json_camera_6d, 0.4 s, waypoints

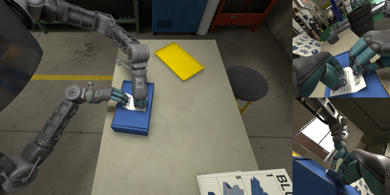R -100 10 647, 82 37 44, 56 -36 -75, 4, tips 15 36 125, 22 55 125, 4 56 125, -12 54 122. L -44 20 651, -6 54 84, -14 -84 53, 12, tips 15 -35 123, 21 -63 125, 4 -61 124, -12 -65 122. Base. Camera 667, -2 -50 -87
{"right": {"position": [-0.100, 0.010, 0.647], "rotation": [0.119, -0.860, 0.496, 0.557, -0.355, -0.751], "gripper": 0.004, "thumb": [0.015, 0.036, 0.125], "index": [0.022, 0.055, 0.125], "middle": [0.004, 0.056, 0.125], "ring": [-0.012, 0.054, 0.122]}, "left": {"position": [-0.044, 0.020, 0.651], "rotation": [-0.988, 0.085, -0.125, -0.139, -0.836, 0.531], "gripper": 0.012, "thumb": [0.015, -0.035, 0.123], "index": [0.021, -0.063, 0.125], "middle": [0.004, -0.061, 0.124], "ring": [-0.012, -0.065, 0.122]}, "base": [0.000, 0.000, 0.000]}

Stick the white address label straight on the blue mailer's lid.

{"right": {"position": [-0.099, 0.003, 0.635], "rotation": [0.120, -0.861, 0.495, 0.558, -0.354, -0.751], "gripper": 0.024, "thumb": [0.015, 0.026, 0.124], "index": [0.021, 0.064, 0.126], "middle": [0.004, 0.064, 0.125], "ring": [-0.012, 0.065, 0.122]}, "left": {"position": [-0.046, 0.021, 0.655], "rotation": [-0.988, 0.081, -0.130, -0.138, -0.838, 0.527], "gripper": 0.025, "thumb": [0.014, -0.026, 0.125], "index": [0.021, -0.064, 0.125], "middle": [0.004, -0.068, 0.127], "ring": [-0.013, -0.065, 0.122]}, "base": [0.000, 0.000, 0.000]}
